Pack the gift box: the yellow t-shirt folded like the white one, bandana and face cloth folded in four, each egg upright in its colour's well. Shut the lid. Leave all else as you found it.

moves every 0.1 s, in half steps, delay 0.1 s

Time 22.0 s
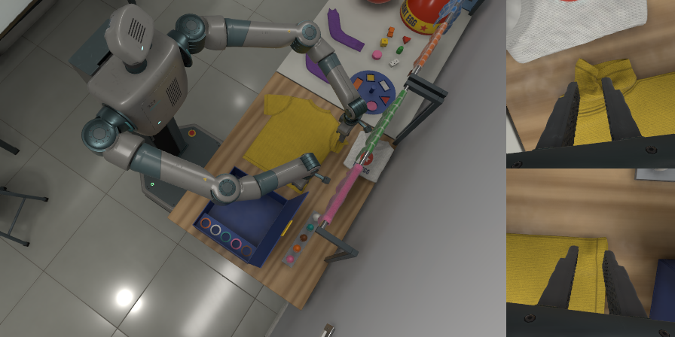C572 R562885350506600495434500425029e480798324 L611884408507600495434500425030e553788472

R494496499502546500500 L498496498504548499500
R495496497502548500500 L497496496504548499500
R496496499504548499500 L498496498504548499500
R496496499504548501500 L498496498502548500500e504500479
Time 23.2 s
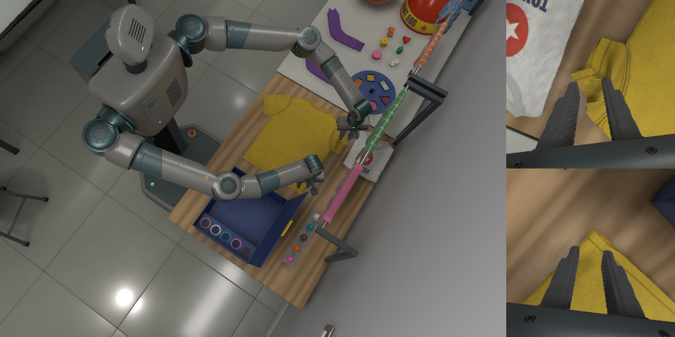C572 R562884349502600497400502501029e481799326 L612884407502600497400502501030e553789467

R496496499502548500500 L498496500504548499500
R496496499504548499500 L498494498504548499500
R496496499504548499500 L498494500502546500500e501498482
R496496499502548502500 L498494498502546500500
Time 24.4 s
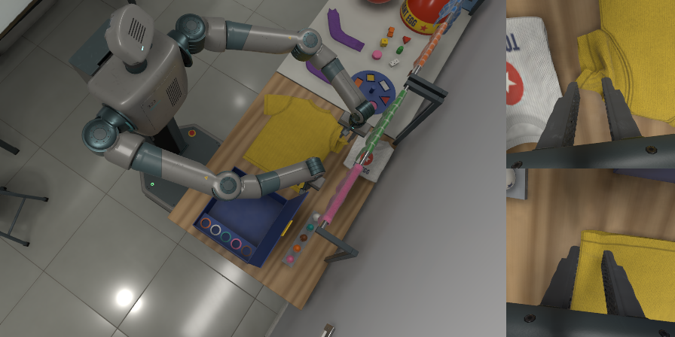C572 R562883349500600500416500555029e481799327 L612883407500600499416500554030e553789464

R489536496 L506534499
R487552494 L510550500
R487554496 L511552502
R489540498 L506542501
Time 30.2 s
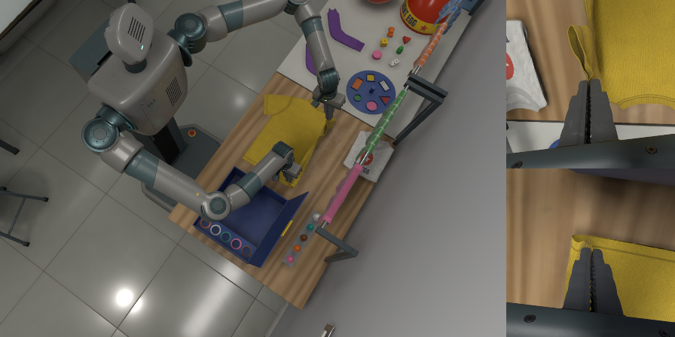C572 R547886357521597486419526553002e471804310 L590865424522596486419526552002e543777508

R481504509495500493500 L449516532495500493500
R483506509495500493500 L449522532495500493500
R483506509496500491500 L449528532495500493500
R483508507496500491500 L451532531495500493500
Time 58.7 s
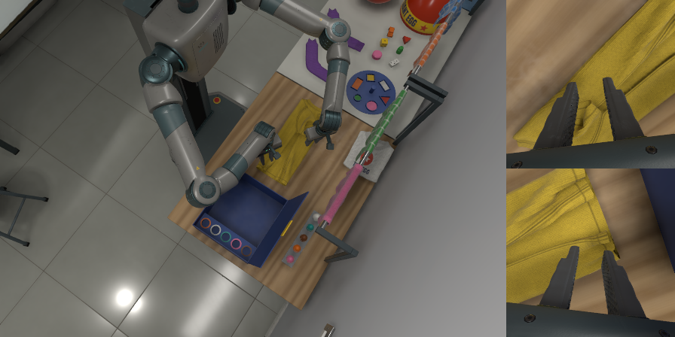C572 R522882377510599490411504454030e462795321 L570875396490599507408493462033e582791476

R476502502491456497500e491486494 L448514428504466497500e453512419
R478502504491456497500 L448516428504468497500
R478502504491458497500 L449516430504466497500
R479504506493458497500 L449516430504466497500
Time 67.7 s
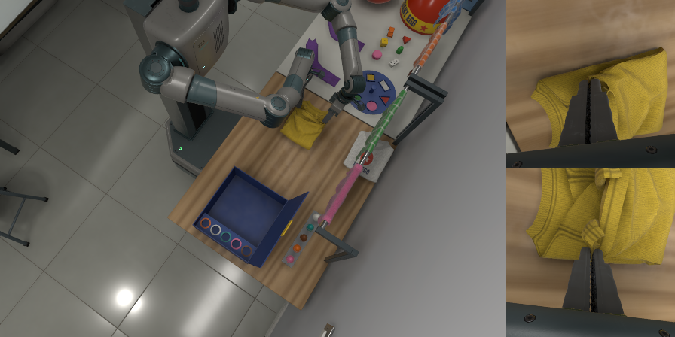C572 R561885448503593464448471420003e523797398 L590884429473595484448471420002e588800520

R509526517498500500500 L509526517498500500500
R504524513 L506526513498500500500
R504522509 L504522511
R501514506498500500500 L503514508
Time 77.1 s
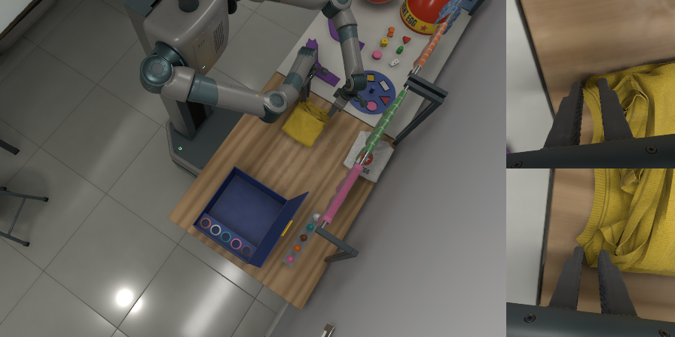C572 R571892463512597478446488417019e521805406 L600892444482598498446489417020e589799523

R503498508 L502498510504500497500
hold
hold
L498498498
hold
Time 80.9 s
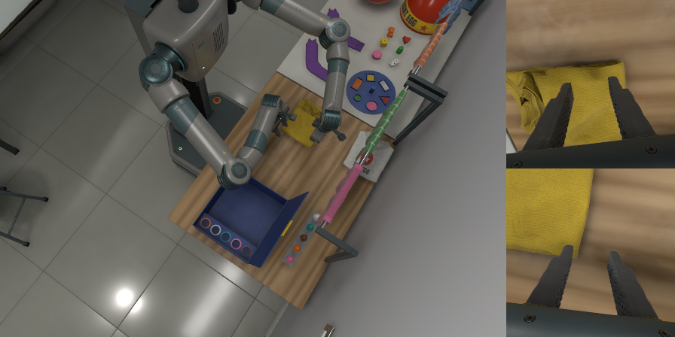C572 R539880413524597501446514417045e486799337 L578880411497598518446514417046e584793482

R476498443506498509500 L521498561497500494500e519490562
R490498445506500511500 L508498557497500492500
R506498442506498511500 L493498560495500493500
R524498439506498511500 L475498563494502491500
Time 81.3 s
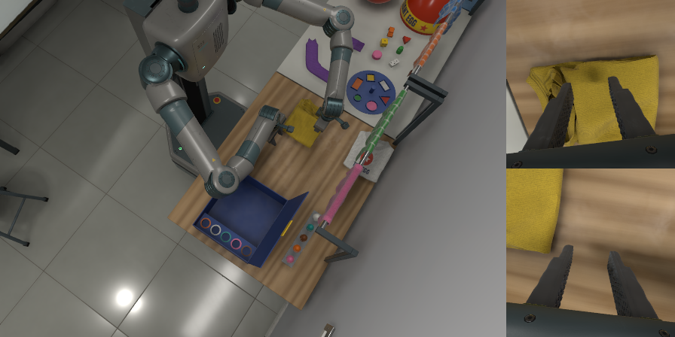C572 R534880402518598505446514417045e477796329 L583880422501599516446514417046e588792494

R536498441508498511500 L463498566494502491500
R545498443508498511500 L454498559494502491500
R550498452508498511500 L446500550494502491500
R558498463508498513500 L440500539494502491500e503502528
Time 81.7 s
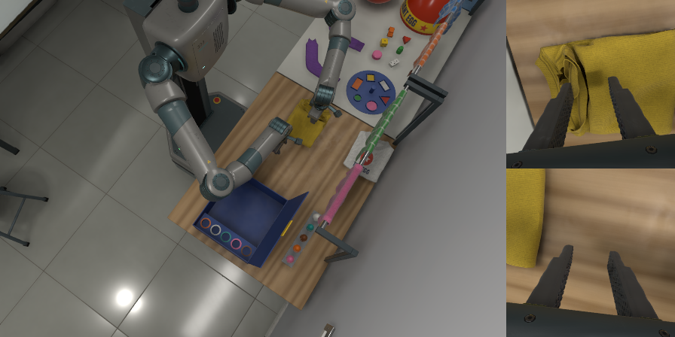C572 R538880393512599509446514417045e474792327 L579880431506599513446514417046e590792506

R565500476508498513500 L432502530494502489500
R571502485508498513500 L426500519494502489500
R568504496508498513500 L426504509494502491500
R562504505508498511500 L433504498495502493500
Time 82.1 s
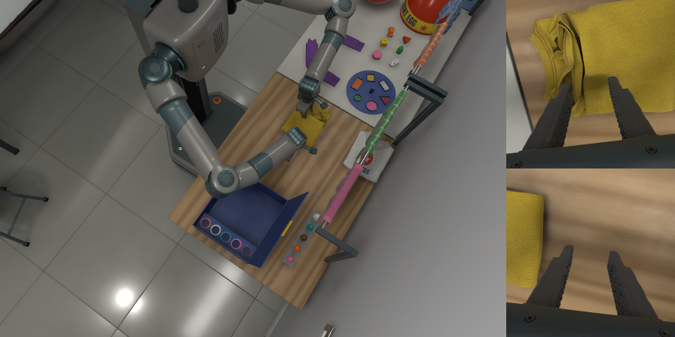C572 R550880387503599515446514417045e480792330 L567880438514599508446514417046e590793509

R554506519506498511500 L442508484495500493500
R544508533506498509500 L452510470497500492500
R538514544503498508500 L456514457497500494500
R538518554503500506500 L458518447497502494500
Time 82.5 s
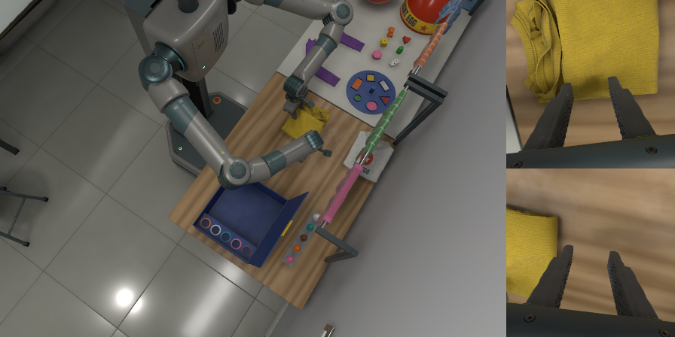C572 R559881388497598519446514417045e489794338 L558881437518598505446514417046e588797504

R542524562503500506500 L455522439e476526425
R547526571 L451526432497502496500e471526418
R540528562503500504500 L457528439497500496500
R523528539 L471528461
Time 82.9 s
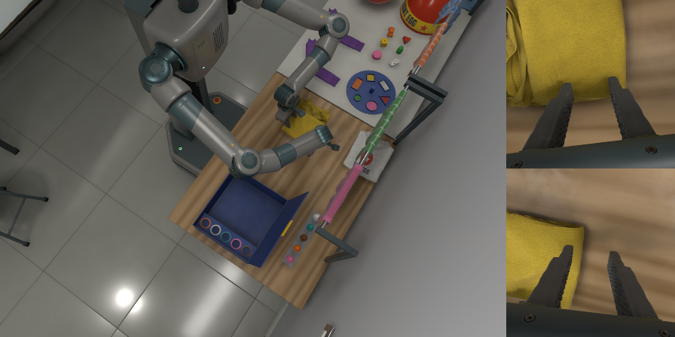C572 R567885397492597521446513417045e499797349 L551885428521598503446515417046e584801491

R507528515 L485528484
R498528502 L495528495
R498528500 L498528498
R498528498 L498528498
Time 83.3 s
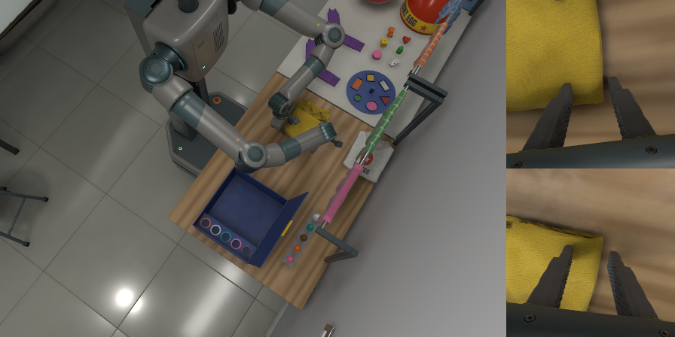C572 R571890403491597522446513417045e502801355 L546890421522597503446515417046e581806485

R498524500 L498524500
hold
R498504500 L498504500
hold
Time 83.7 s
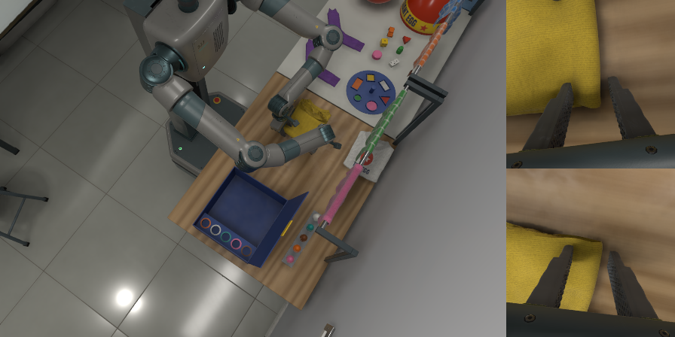C572 R571895403491597522446514417045e502803356 L546895421522597503446514417046e580808485

hold
hold
hold
L500500502
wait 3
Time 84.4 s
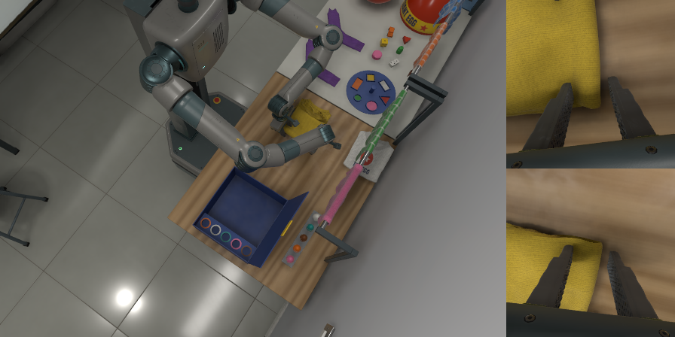C572 R571895403491597522446514417045e502803356 L546895421522597502446514417046e580808486

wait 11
R498502500 L498502500
R498506500500500500495 L498506500500500500495
R498506502 L498506502
R501504504500500500492 L501504504498500500494
R501502504 L501504506
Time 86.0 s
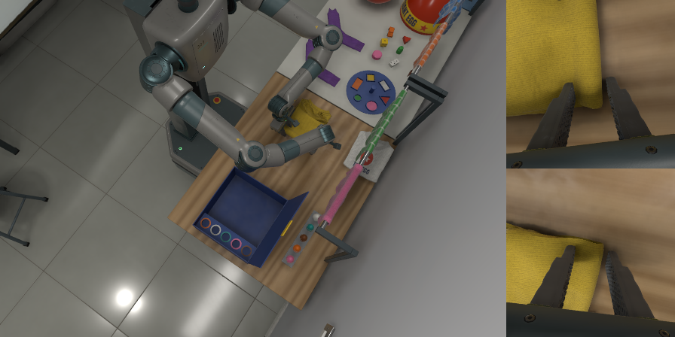C572 R571895403491597522446514417041e502804356 L546896421522597503446515417041e580809486

R501504504500500500494 L501504506498500500495
R501504506 L501504506500500500500
R499504506498500500494 L501504506500500500494
R499504506 L501504506
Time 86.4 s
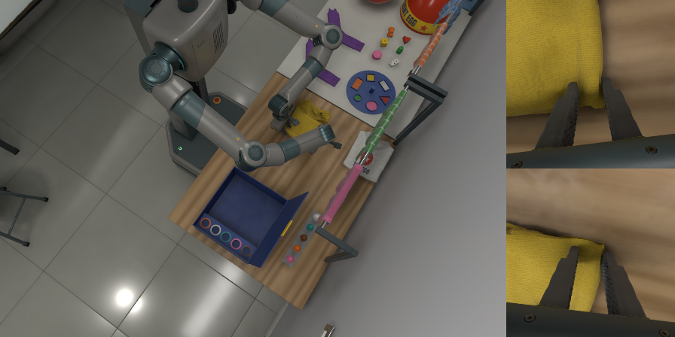C572 R572895404492597522446514417030e502804357 L547896422522597502446514417030e580809487

R499504504498500500495 L501504506500500500495
R501504506 L503504508
R501506504500500500494 L503506508500500502494
R501506506
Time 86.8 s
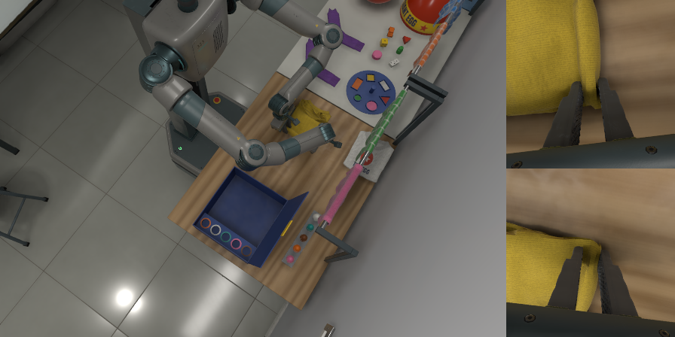C572 R572895405492597522446514417021e503804357 L547895423523597502446514417021e581809487

R499506506500500502494 L501506506500500502494
R499506506 L501506508500500500500
R499508506498500502495 L501508508500500500495
R501508506 L503508508
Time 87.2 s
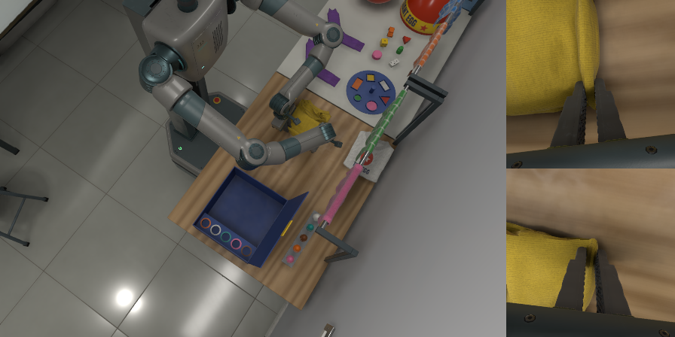C572 R573895405492597522446514417012e504804358 L548895423522598503446514417012e581808488

R501508508498500500495 L504508509
R501508508500500500495 L504508509500500500500
R501508508 L504508509
hold
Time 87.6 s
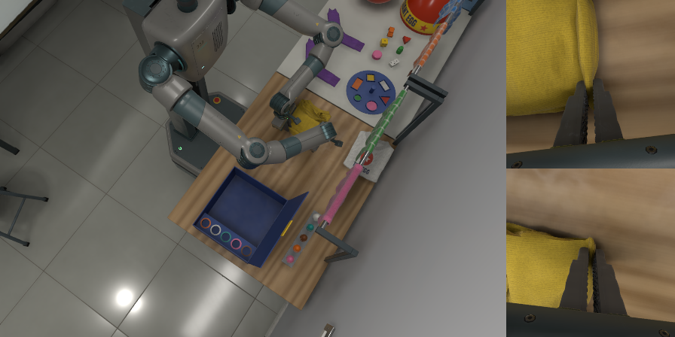C572 R573895406491597522446514417007e504804359 L548895424522597502446514417008e581808489

L501508508
hold
hold
hold
R501494508498500500500 L499494504498500502500e505490503
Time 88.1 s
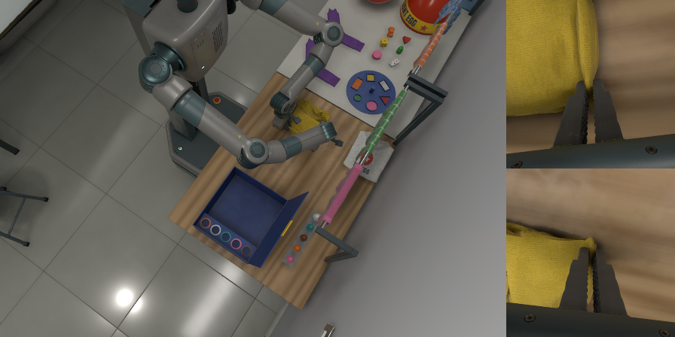C572 R573895407491597522446514417007e504804359 L548895424522597502446514417008e582808490

R504480511496500503500 L499480504
R507464515494498503500 L501466508496500503500
R509452515494500503500 L502454510494500503500
R507444515494500503500 L502446514494500503500
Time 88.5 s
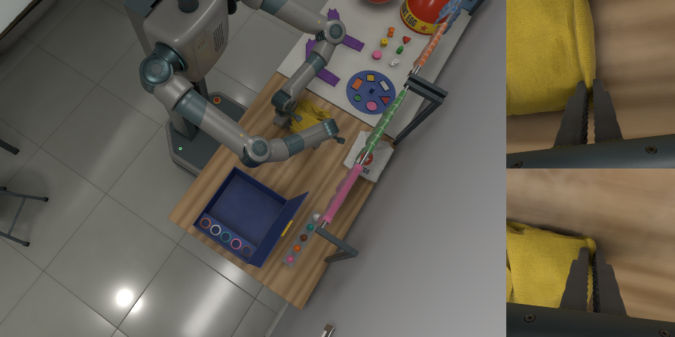C572 R574893408490597521446512417007e506802361 L549893425521598501446513417008e583806491

R507442517494500503500 L505442515494500503500
R507436519493500505500 L509436519493500505500
R512432522491500506500 L514432522491500506500
R515424528489500506500 L515426528489500508500e523450561
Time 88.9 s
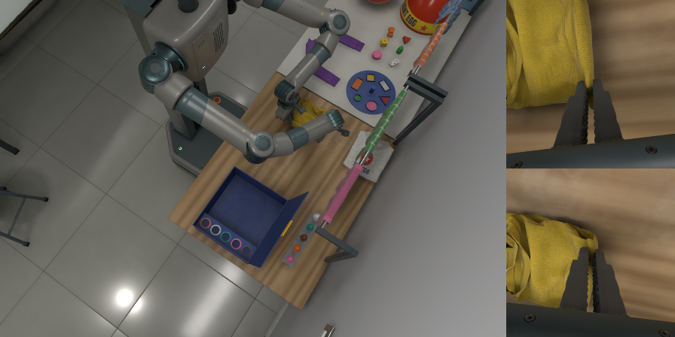C572 R576882411488598516446507416007e509796362 L550882428519598496445507417008e586801496

R517420529489500506500 L515420530491500506500
R515416528493500505500 L515416528493500505500
R512414522 L512414524
R509412519498500502500 L509412519
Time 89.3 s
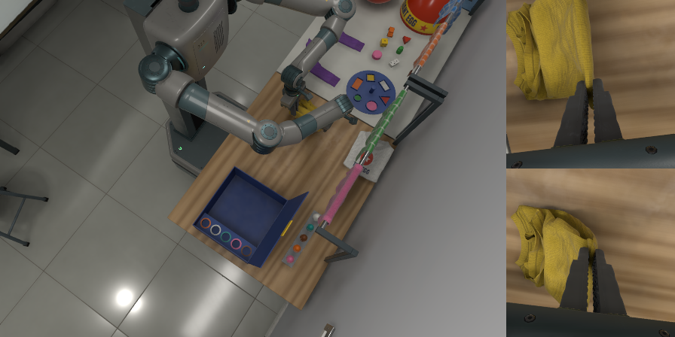C572 R579870415485598511445501416007e515788368 L553870432515598491445501416008e590792507

R507410517 L507412517
R507410515 L506410513
R506410513 L506410513e509436517
R503410508 L501410508
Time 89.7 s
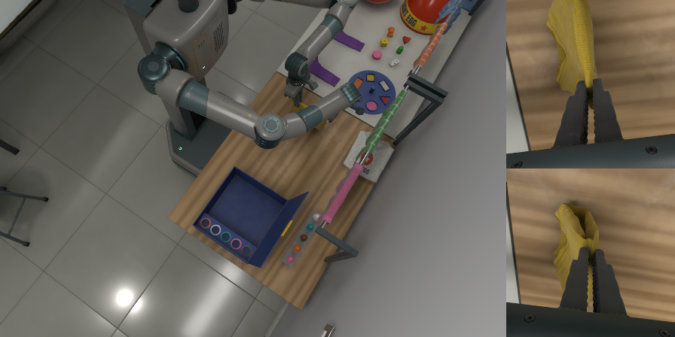C572 R581853419484598511445500416007e517779371 L555854435515598491445500416008e592783512

R500410502 L499412504
R496412499 L496414499
R495414495e500448502 L495414497
R493416495 L493414495
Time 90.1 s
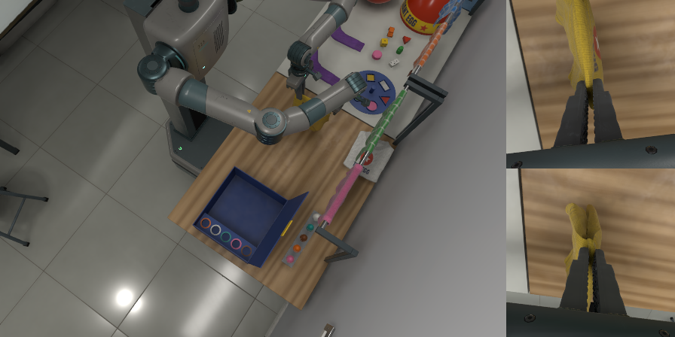C572 R582839419484598510445500416007e518771371 L556839436515598491445500416008e593772513

R493416493 L493416495
R491418494 L491420494
R492420491 L492422491
R490422490 L490422490
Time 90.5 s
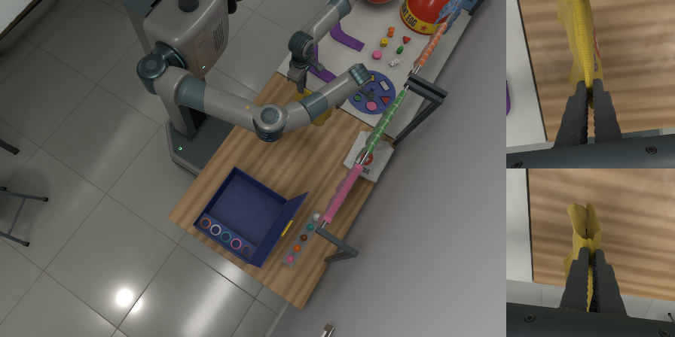C572 R581824418484598511445500416007e517762370 L555824435515598491445500416008e592763512

R490424488 L490424488
R487426484 L487426486
R487432486 L487432484
R490452488 L488452488
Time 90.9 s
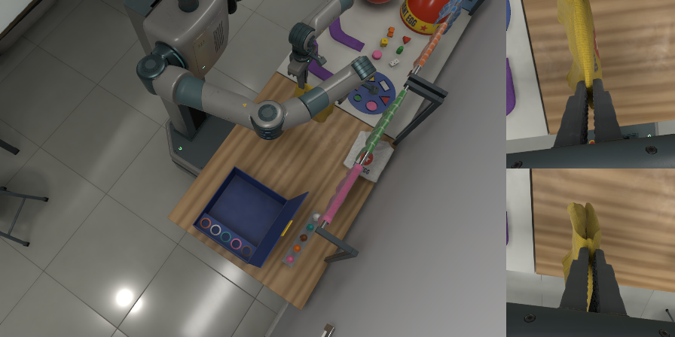C572 R580813417484598511445500416007e516754369 L554813434515598491445500416008e591754509

R493474493
L496492499
hold
hold
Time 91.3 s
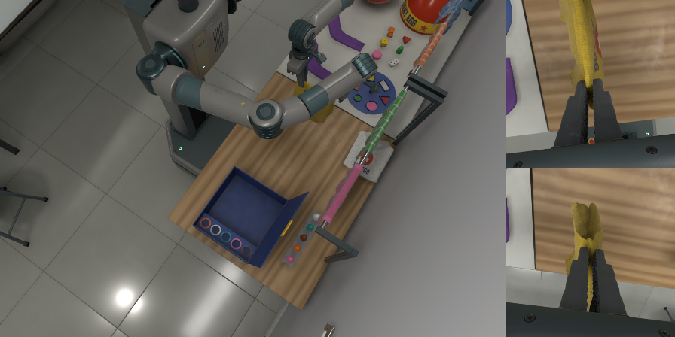C572 R579807415484598511445500416007e515751368 L553807432515598491445501416008e591750507

hold
hold
hold
hold
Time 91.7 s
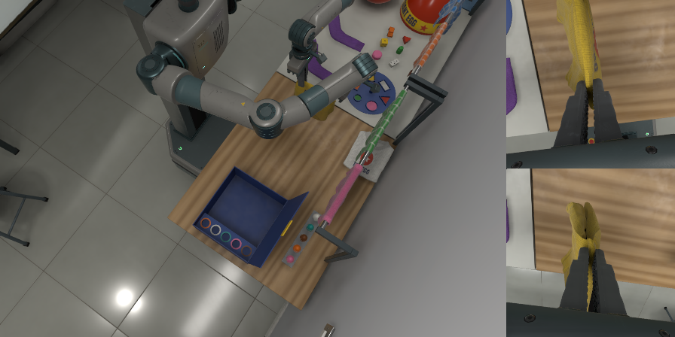C572 R579807415484598511445500416007e515751368 L553807432515598491445501416008e591750507

hold
hold
hold
hold
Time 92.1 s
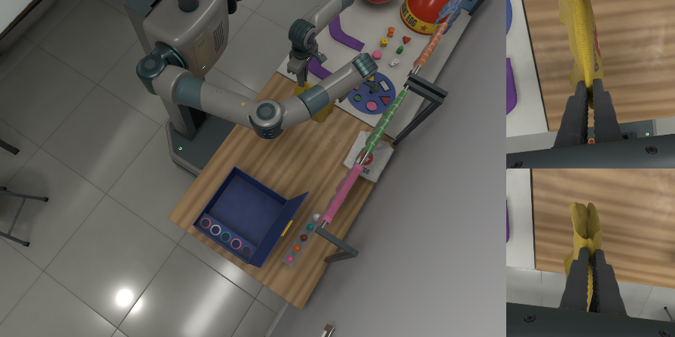C572 R579807415484598511445500416007e515751368 L553807432515598491445501416008e591750507

hold
hold
B500496500
B500483500
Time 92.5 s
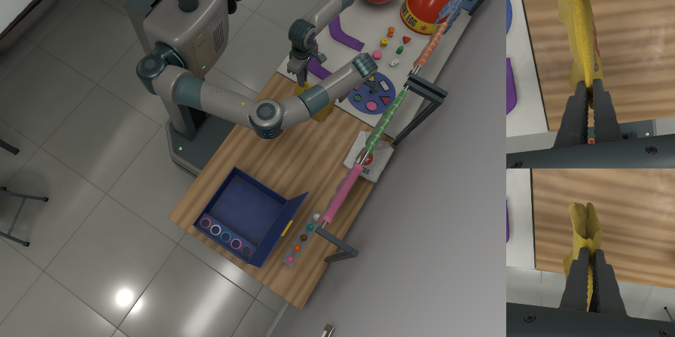C572 R579807415484598511445500416007e515751368 L553807432515598491445501416008e591750507

B500467500
L490498490500500500500 B500456500
L487496486 B500456499
B500465499
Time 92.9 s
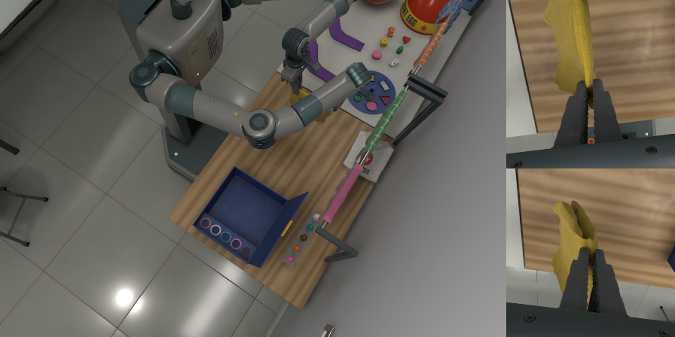C572 R572807404484598510445500416007e509751358 L546807420514599491445500416008e585750497

B500482499
hold
hold
hold
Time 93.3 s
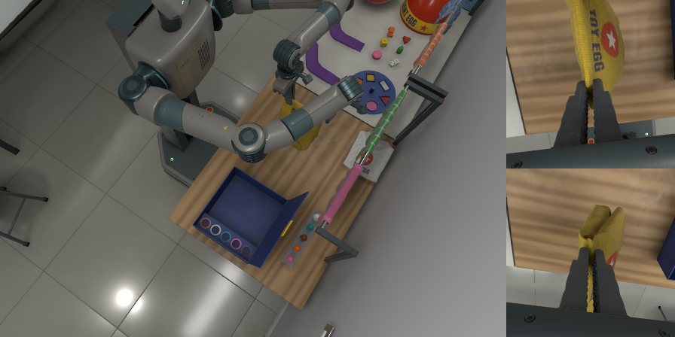C572 R567807397484598511445500417007e504751351 L542807414515598491445500416008e580751490

hold
hold
hold
hold
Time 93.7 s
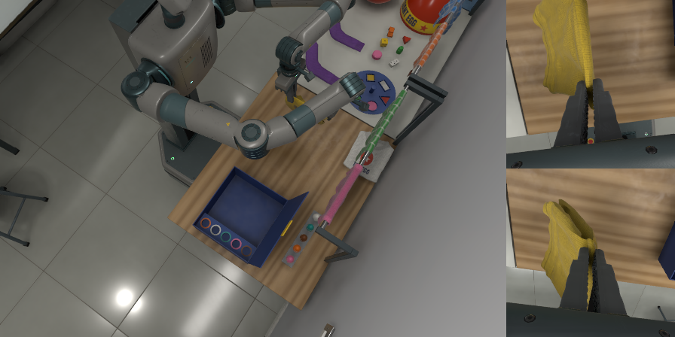C572 R568807398484598511445500417007e504751351 L542807415514599491445500417008e580750490

hold
hold
hold
hold
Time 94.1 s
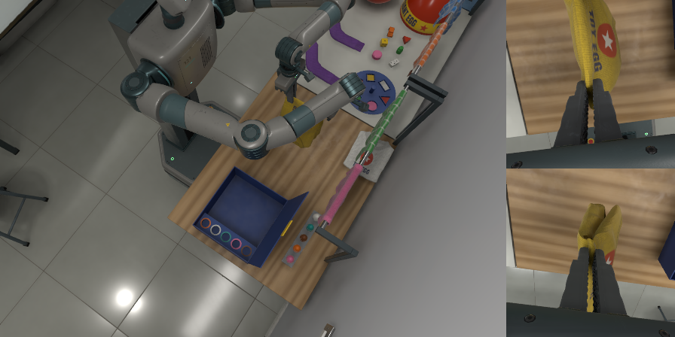C572 R568807398484598511445500417007e504751351 L542807415514599490445500416008e580750490

hold
hold
hold
hold
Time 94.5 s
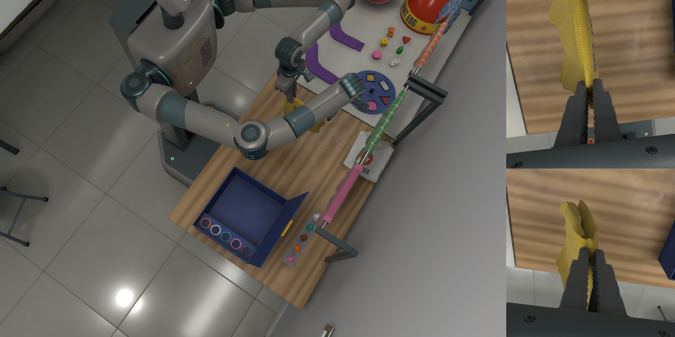C572 R568807398484598511445500417007e504751351 L542807415514599490445500416008e580751490

hold
R479498485500508500500 L485496495500508500500
R460496469500518500500 L471496487500518500500
R443496455500526500500 L460496479500526500500
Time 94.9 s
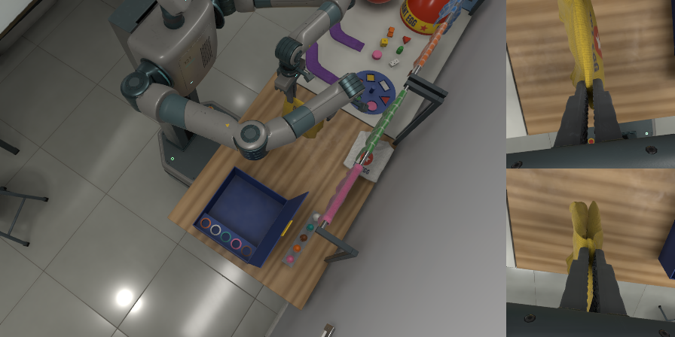C572 R567807397484598511443500418007e503751351 L542807415514599490443500418008e580750490

R436494450500528500500 L455496474502528500500
R436496448500530500500 L455496474502530500500
R434496449502530502500 L457496475500530502500
R432496449502532502500 L457496475500532502500
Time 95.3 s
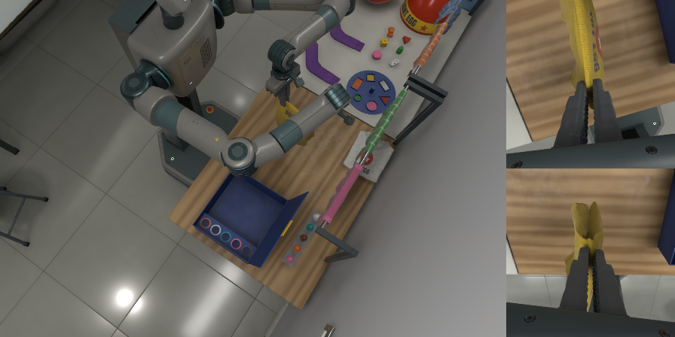C572 R558807390486598513432500427007e495751337 L535807411513599489432501427008e579750484

R430494450502532502500 L456496471500532502500
R428494448500534502500 L454496468502532502500
R425494444500534502500 L453496466502532502500
R421496443502534502500e421502431 L453496464502534502500
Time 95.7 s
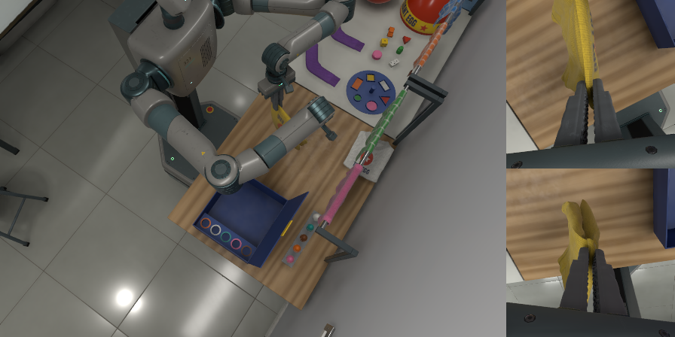C572 R545807380489598517418500443006e483752324 L527807405509599487418500443008e578750477

R418496441503536504500e410498431 L451496462502536500500
R416494440503536504500 L450496458502536500500
R414494440503536504500 L449496456502536502500
R412494441502536502500 L449496454502536502500
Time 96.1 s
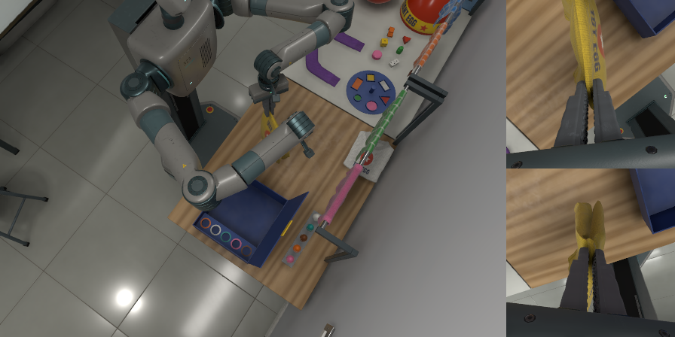C572 R531806370492598520408500461006e468751312 L519806398506599487408501461008e575750467

R411496443502536502500 L448496457502536502500
R411496445502538502500 L448496457502536500500
R409496447502538502500 L448498457502536500500
R408496451502538502500e381506460 L446498457502538500500
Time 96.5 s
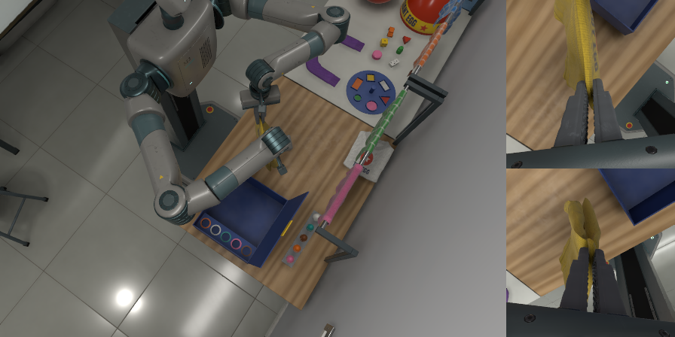C572 R516806360496597523402501482006e449752302 L511806390503599488402500482007e571751456

R404498454504538501500e376506467 L445498455502538502500
R402498454504538501500 L443498455502538502500
R401498457502538502500 L443498455502538502500
R403496458502536502500 L444498457500536500500
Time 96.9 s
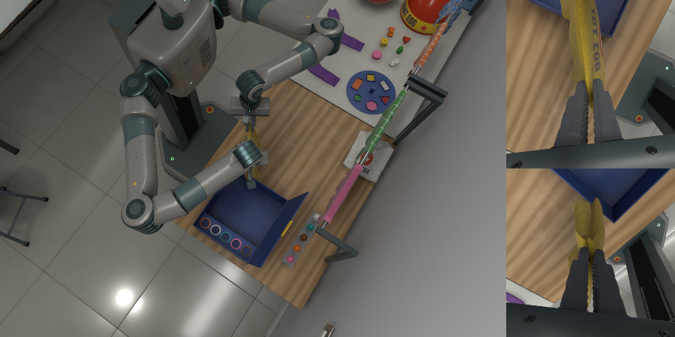C572 R500806351502597526400501505006e427754295 L501806382499599490400500504007e565752445

R406498462502534502500 L444498457500536500500
R410498465502532502500 L446498459500532500500
R413498467502530500500 L446498459502532500500
R417498468502528500500 L448500461502528498500
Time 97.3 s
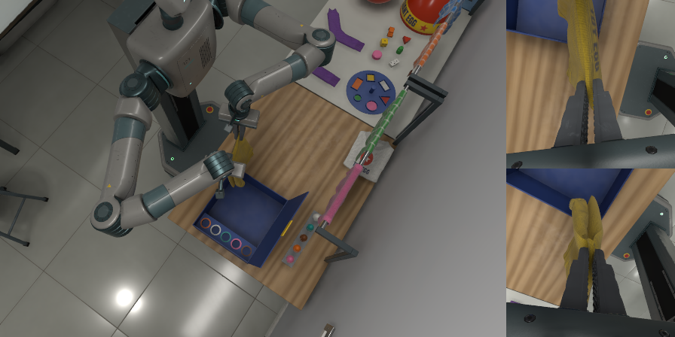C572 R484806344507596526403501525006e405757294 L492806374497600491403500525007e558752435

R421500469502528500500 L451502462502526498500
R426502473500526502500 L451502462500524498500
R428504474500524502500 L453504464500524500500
R433504475500522502500 L453506466500524500500
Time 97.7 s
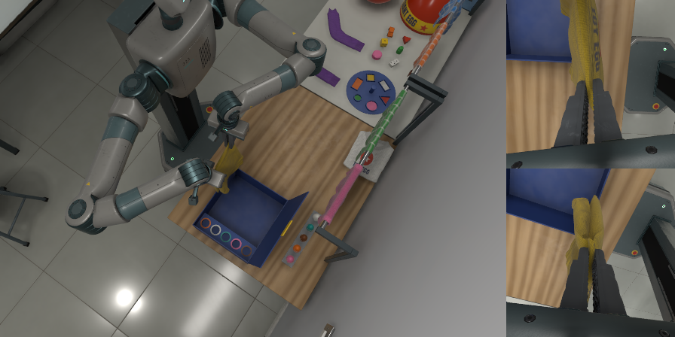C572 R472806339512596526408501539006e385760296 L484806367497600493408500538007e550752426

R435506475500522500500 L456508467500522500500
R437506477500520500500 L456508467500520500500
R441508478500518500500 L458506471500516500500
R459504487 L470504481500512500500
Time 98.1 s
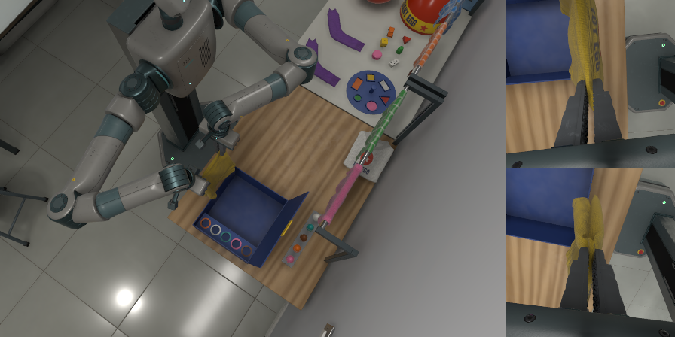C572 R459808334515596524414501551006e370764300 L475808360496600494414500552007e543754419

hold
hold
hold
hold
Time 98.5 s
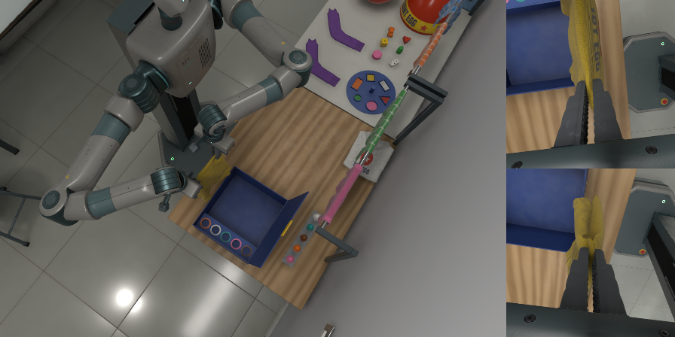C572 R455808332516596524416500554006e364765303 L472808358496600494416500555007e539754416

R498498502500502500500
hold
hold
L499496506
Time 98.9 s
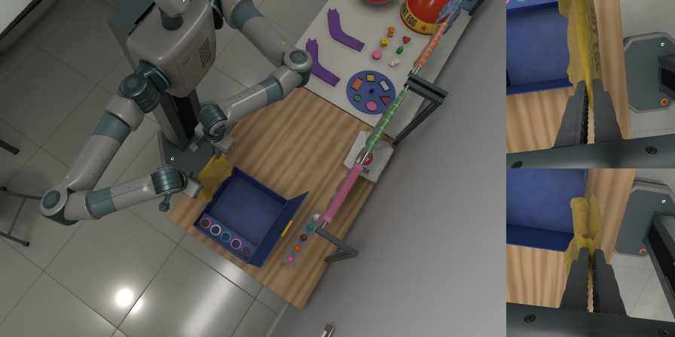C572 R455808332516596524416500555006e364765303 L472808358496600494416500555007e539754416

hold
hold
hold
hold
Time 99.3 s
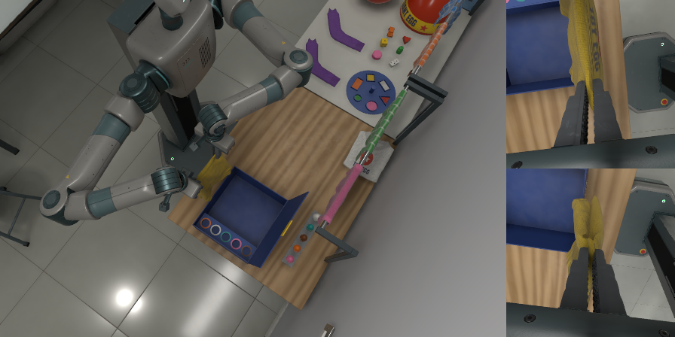C572 R456808332516596524416500555006e364765303 L472808358496600494416500555007e540754416

hold
hold
hold
hold
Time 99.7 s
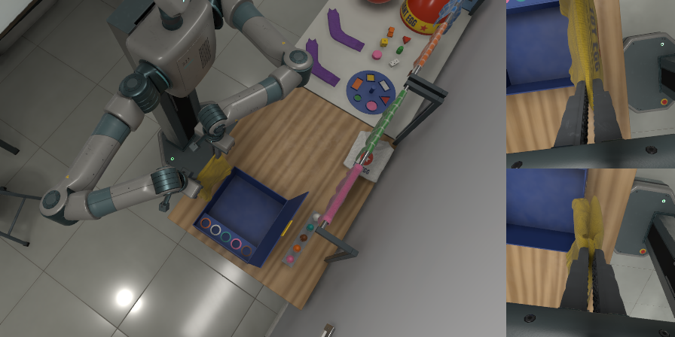C572 R456808332516596524416500555006e364765303 L472808358496600494416500555007e540754416

hold
hold
hold
hold
